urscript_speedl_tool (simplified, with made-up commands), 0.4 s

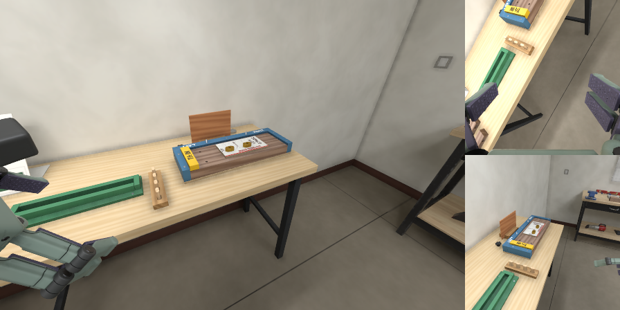R -210 193 161, 1 76 65, 78 40 -49, 120. Base. Camera 492, 0 52 86, 100 0 0

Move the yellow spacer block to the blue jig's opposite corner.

speedl(in_tool([0.000, 0.000, 0.000, 0.00, 0.00, 0.00]), a=5)
rq_move(0)
set_base([0.007, -0.068, 0.032])
